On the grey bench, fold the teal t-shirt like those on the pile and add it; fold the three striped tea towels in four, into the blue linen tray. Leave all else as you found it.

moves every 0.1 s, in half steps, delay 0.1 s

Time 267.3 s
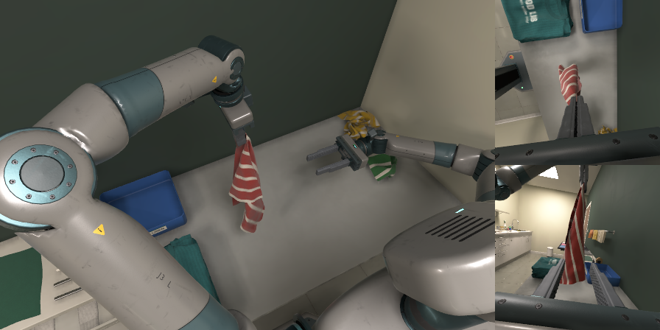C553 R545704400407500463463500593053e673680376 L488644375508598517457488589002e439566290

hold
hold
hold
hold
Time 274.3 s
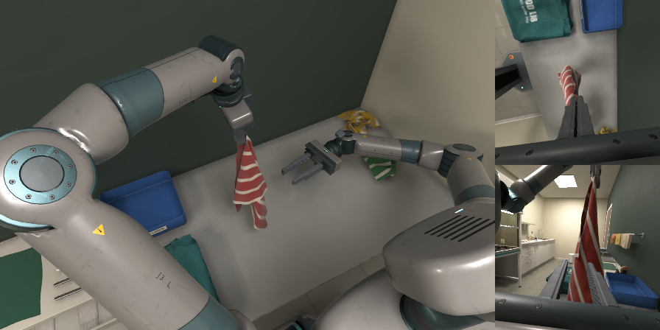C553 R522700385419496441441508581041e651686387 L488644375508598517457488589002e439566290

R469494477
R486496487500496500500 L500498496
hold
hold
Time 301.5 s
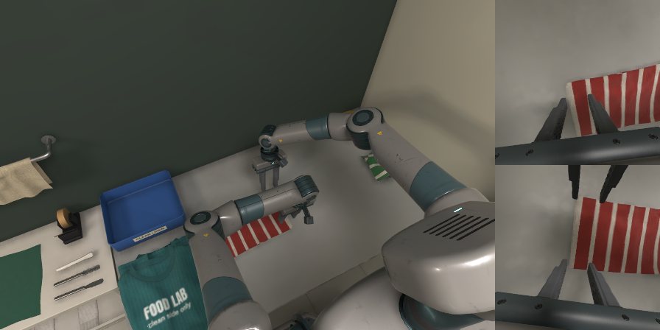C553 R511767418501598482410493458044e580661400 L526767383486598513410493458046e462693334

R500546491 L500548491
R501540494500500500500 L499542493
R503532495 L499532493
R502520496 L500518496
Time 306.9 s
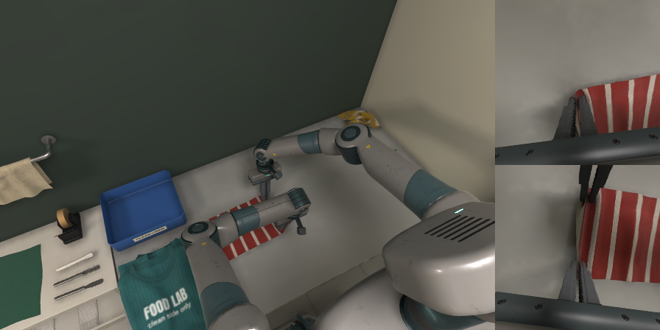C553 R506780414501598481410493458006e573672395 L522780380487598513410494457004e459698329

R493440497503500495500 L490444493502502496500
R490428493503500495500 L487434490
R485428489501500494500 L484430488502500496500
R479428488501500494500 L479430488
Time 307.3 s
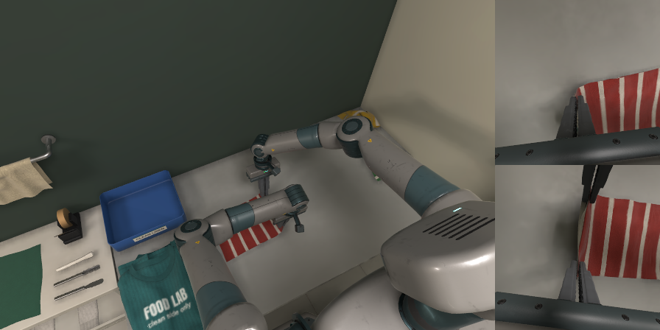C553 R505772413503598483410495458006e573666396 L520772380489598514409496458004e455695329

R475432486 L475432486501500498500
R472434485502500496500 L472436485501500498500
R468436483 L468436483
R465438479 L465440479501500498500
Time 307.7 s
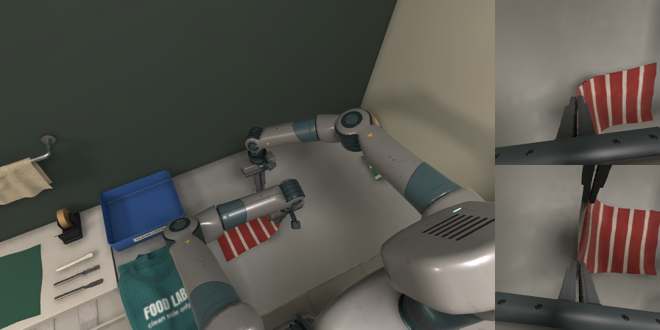C553 R501761412506598483409498458006e571659397 L516761378490598515409497458004e449690328

R464440479501500498500 L463440480501500498500
R461440480 L461440480
R461442480502500496500 L461442480501500498500
R461440480 L461442480
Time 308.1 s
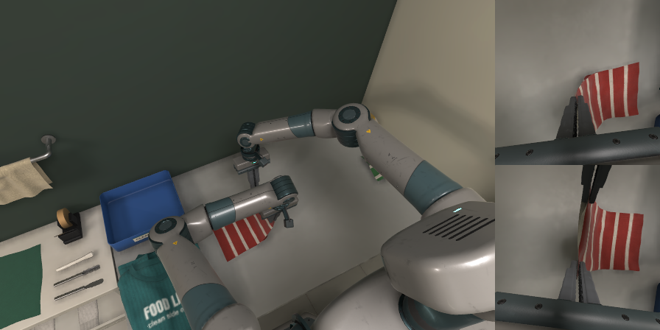C553 R495752409507598483409499458006e567653396 L510751375491598516409499458004e442685326

R459442479 L461442480501500498500
R461442480 L461442480e457462482
R459442479 L461442480e457460482
R461442480 L459442479
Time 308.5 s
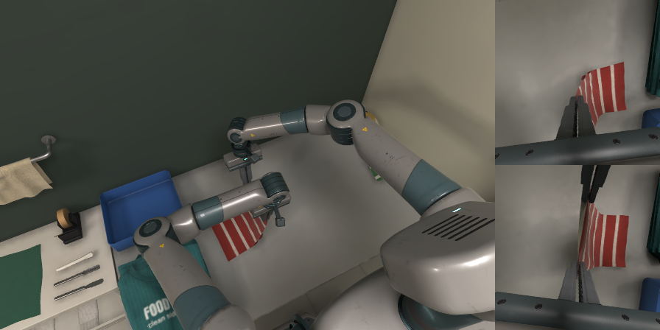C553 R488742406508598484409500458006e562649394 L504742372492598516409500458004e435680323

R461442480 L459444479
R458442481 L458444481
R457444480e455476474 L458444481
R457444480 L457444480
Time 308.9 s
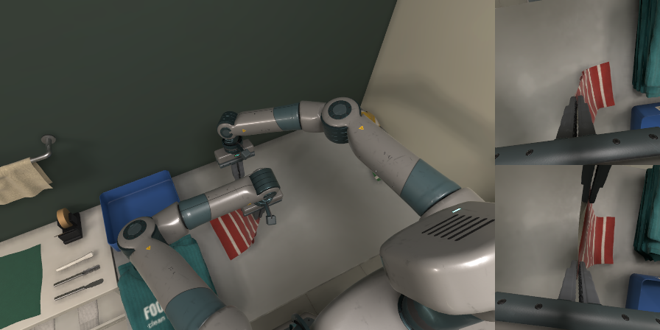C553 R481733403508598484409500458006e557644392 L497733369492598516409500458004e428674320

R457444480 L457444480
R457446480 L457446480
R458448481 L457448480
R464454483 L464454483
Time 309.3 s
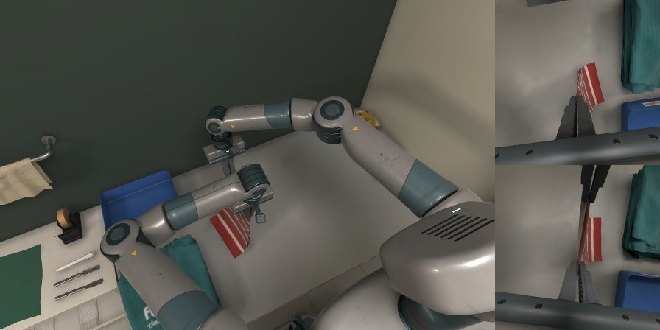C553 R474725400508598484409500458006e550640387 L489725366492598516409500458004e422668315

R472464485 L471464486
R483478490 L483478490
L494488495
hold
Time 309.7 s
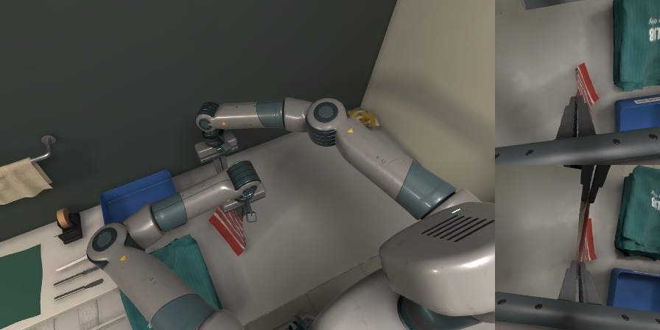C553 R469720398508598484409500458006e545638384 L484719364492598516409500458004e418664311

hold
hold
hold
hold
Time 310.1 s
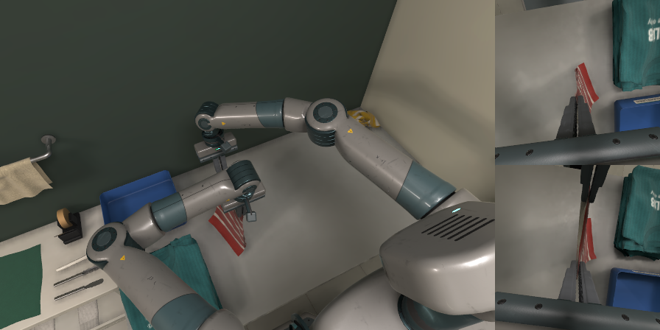C553 R469720398508598484409500458006e544638383 L484719364492598516409500458004e417664311

R507498499 L505498498
hold
hold
L504498500
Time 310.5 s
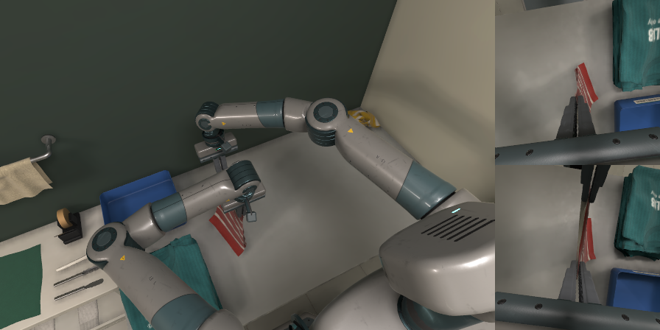C553 R469720398508598484409500458006e544637384 L484719364492598516409500458004e417664311

hold
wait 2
R501486498500504500500 L499488497498502499500
R498474499500506500500 L494476495498506499500
R496456500500512500500 L483458494500510500500
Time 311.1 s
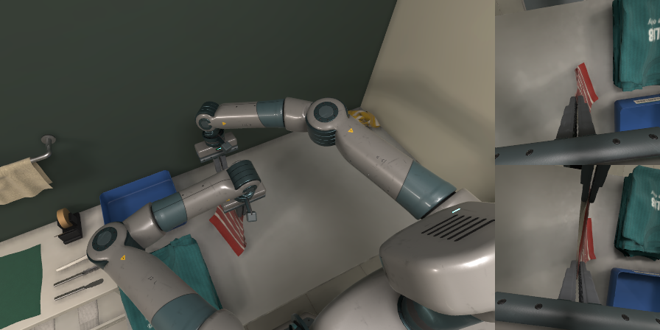C553 R469719398508598484409500458006e545637384 L484719364492598516409500458004e418664311

R493444501502514501500 L476446491500516500500
R493436501502518501500 L469438490500518500500
R493432501502520501500 L468434492498520499500
R495434502500522500500 L468436494498522499500
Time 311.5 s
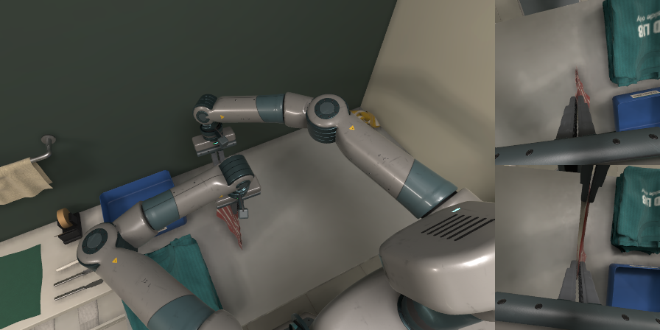C553 R467712398506598484407500464006e544633383 L481712363494598516406500465004e414659308

R496434503500526500500 L467436496498524499500
R501444503501528503500 L468446498500528500500
R504452502501532503500 L471454500501530503500
R510462502502532505500 L474462503500532504500
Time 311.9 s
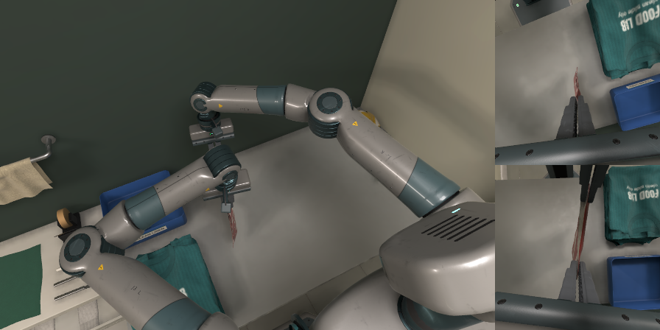C553 R466702399504599483403500477006e545628383 L475702363496599516403500477004e410653304

R514466502500534504490 L475466506499534506500e486474482
R519468507501534507500e536472521 L474468508501534507500
R521470508499534506500e538470518 L474470508502534505500
R523472508499534506500e542474519 L476472509502534505500
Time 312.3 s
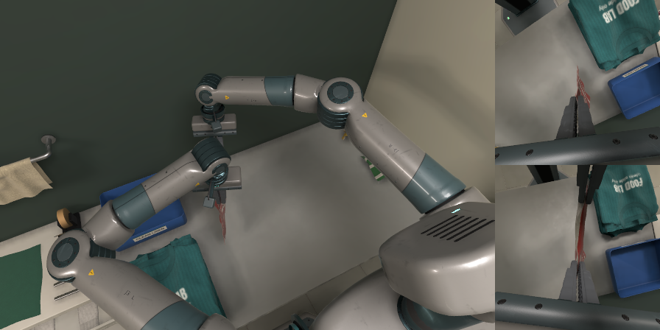C553 R467696400499599484400498495005e550623386 L470696364497598517400498496004e408649301

R524474509499534506500 L475474510502534505500
R526476510499534506500 L476476513499532506500
R525476512499534506500 L477478516499532506500
R525480512499534506500 L478480518501532507500
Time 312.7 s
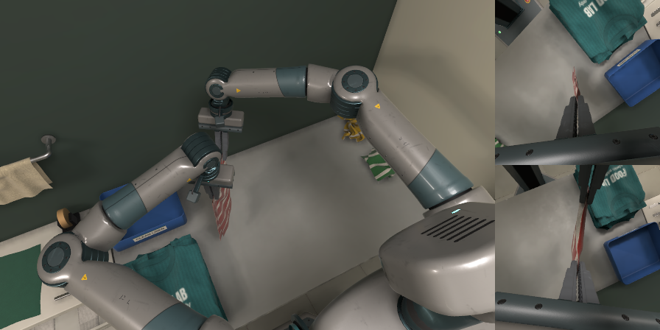C553 R470692401492599485401494514005e558618389 L466693365498598519401495514004e406646298

R524482511500534504500 L477482520502534505500
R520484509500534504500 L477484520502534505500
R517486506502534505500 L477486520502534505500
R514488507502534505500 L476490522502534505500
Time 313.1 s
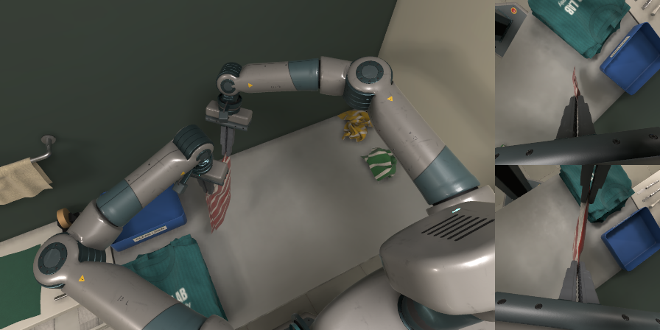C553 R474690403487598487406492532005e566614392 L461690369498598519406492532004e406645297

R514490509504534506500 L477490527504534506500
R513490510504534506500 L478492529504534506500
R510492511505534504500 L476492533506532505500
R507492512505534504500 L475492535505532504500
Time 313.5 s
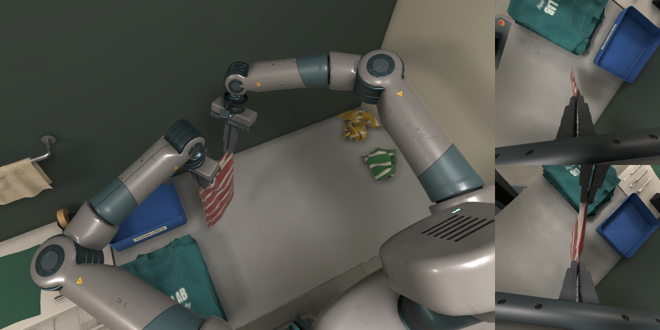C553 R475688405482598492414488549005e571611393 L457688373499598521414489549004e405644296

R505492513505534504500 L474492536506532505500
R504492515506534505500e509480495 L474492541506534505500
R504492515506532507500e507478494 L473494543506534505500
R506492516506532505500 L472494546506534507500
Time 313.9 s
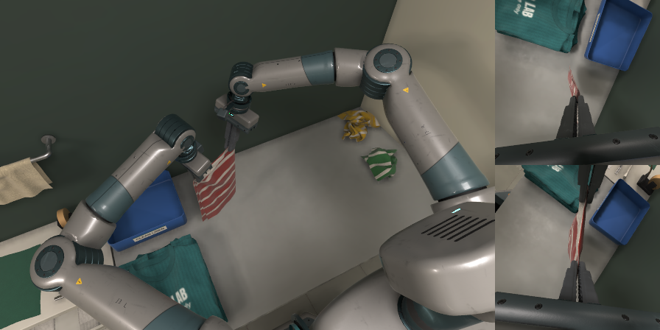C553 R476687407478598498425485564004e574607393 L453688379501597524425485564004e405644296

R505492518505534504500 L473494549506532507500
R502494519505534504500 L472494551506532507500
R500494520506534507500 L471494553505532504500
R500496520506534507500 L470496554505534504500
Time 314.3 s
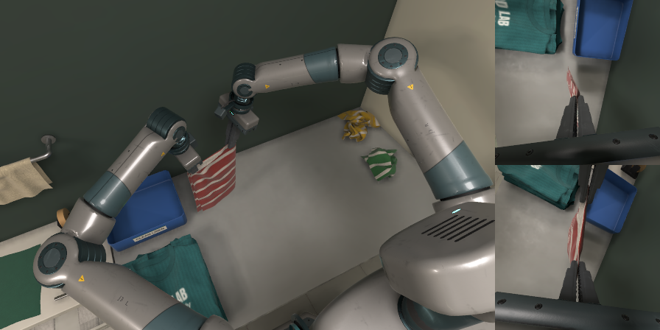C553 R476686410476597505438481576004e575603392 L448687387502597526438481576004e406644298

R500496518506532505500 L472496555505532504500
R500496515505528504500 L477496549506528505500
R501496512503522504500 L482496538505522504500
R501498507501514503500 L489496524
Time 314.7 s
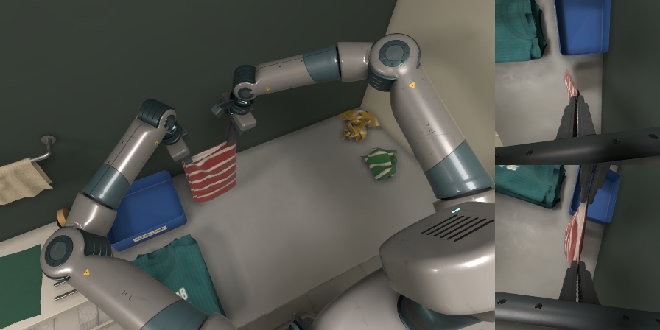C553 R475686413475596512453477585004e574600390 L443687396506596527453478586004e408644301

R504496502502508501500
R504498500 L501498503502502501500
hold
hold
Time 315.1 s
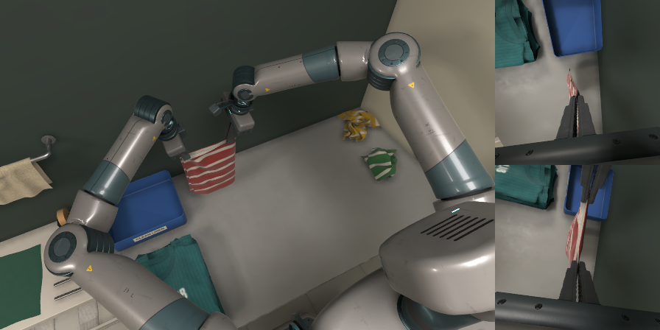C553 R475686414474596515459476588004e574599390 L441687399506596528458477588004e409644303

hold
hold
B500502500
B501509500
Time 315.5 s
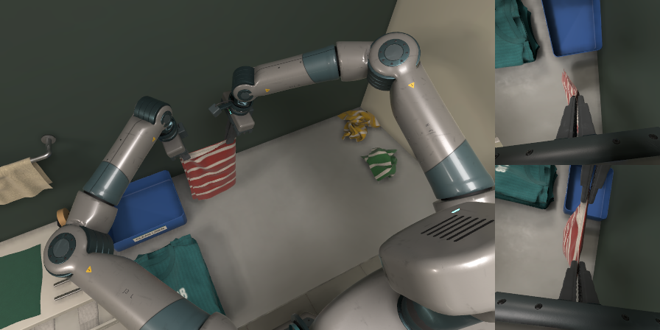C553 R475686414475596515459475588004e574599390 L441687399506596529459476588004e409645302

B501519500
B502531500
B502542500
L490498493500500500500 B503551500
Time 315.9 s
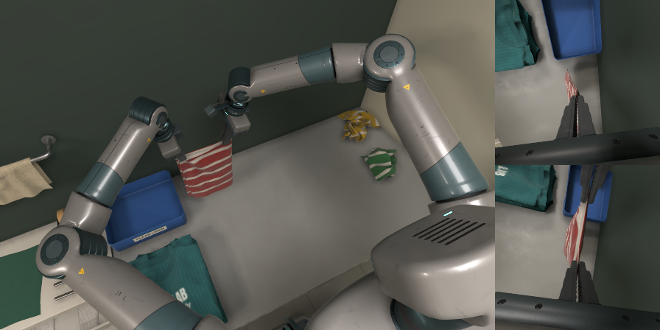C553 R470686413474595514459476588004e568599387 L436686397506596529459476588004e402645300

R494498495 B503558499
B503562499
L504498497 B503565500
B504565500
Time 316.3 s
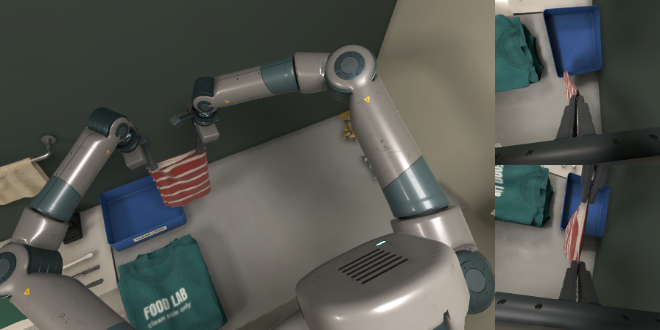C553 R448686403475596515459476588004e546599379 L414687388506596529459476588004e381644292

B504565500
B504562500
B503557500
B503549500
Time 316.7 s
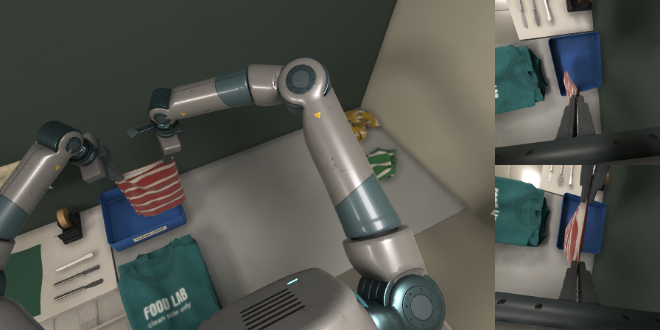C553 R423686394475596515459476588004e522599369 L389687378506596529459476588004e357645282

B502540500
B502530500
B501519500
B500508500
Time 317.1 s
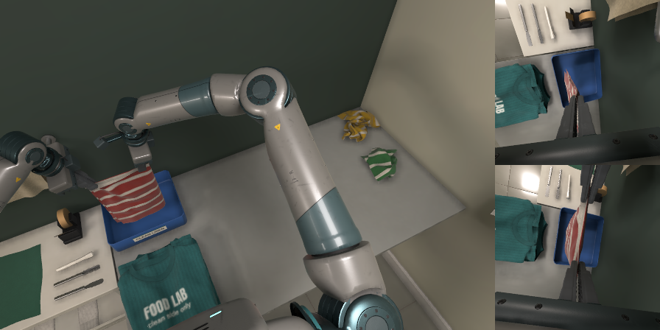C553 R406686387475596515459476588004e506599362 L373687371507596529459476588004e341644276

hold
hold
hold
hold
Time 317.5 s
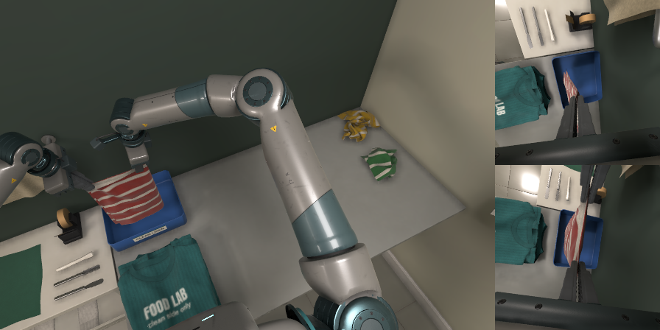C553 R406686387474596515459476588004e504599362 L372686371506596529459476588004e339644275

hold
hold
hold
hold
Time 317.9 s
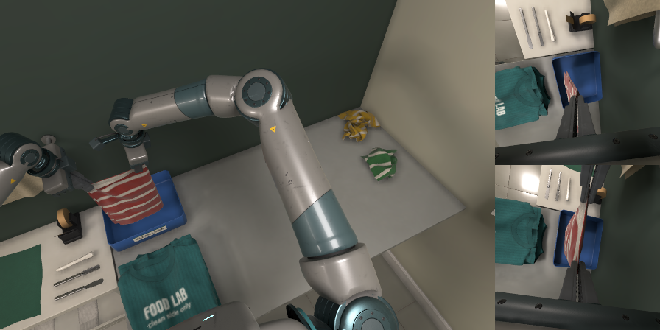C553 R405686386475596515459476588004e504599361 L371687371506596529459476588004e339645274

hold
R504498497
hold
R502502496 L501502498
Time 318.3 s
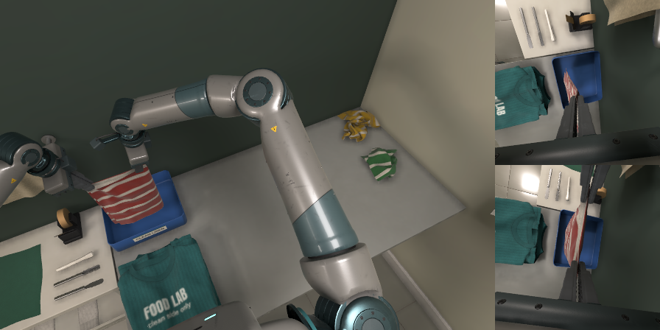C553 R405686386475596515459476588004e504599361 L372687371506596529459476588004e339645274

R503512499e495522502 L501512498e502516505
R504530500e495540502 L503530497e502534505
R504550500e495558502 L503548497e502552505
R504564500e494570504 L503564499e503564503
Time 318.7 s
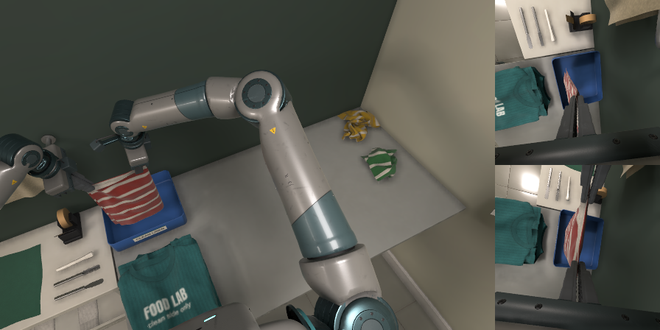C553 R405688386475596515459476588004e504601361 L371689371506596529459476588004e339646274

R503564499e494570504 L503564499e503564503
R503560497e494568504 L503562499e503562503
R503554497e495562502 L503554499e502558505
R505550498e496560500 L503550497e504556506
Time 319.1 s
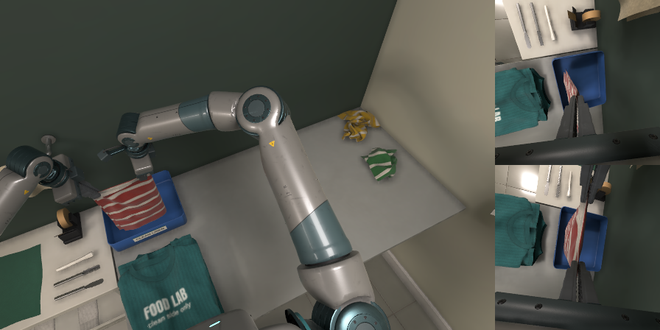C553 R405699386475596515459476588004e503611362 L371699371506596529459476588004e338656274

R505548498e496560500 L503546497e504554506
R504538500e496556498 L503538499e504548506
R503524499 Le504532506
R503508499
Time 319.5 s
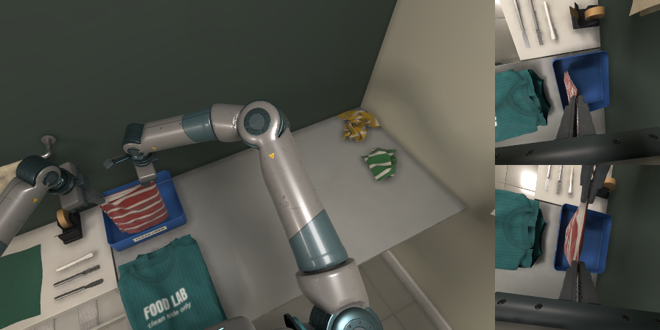C553 R405707386475596515459476588004e504619362 L371707371506596529459476588004e338665274

hold
hold
hold
hold
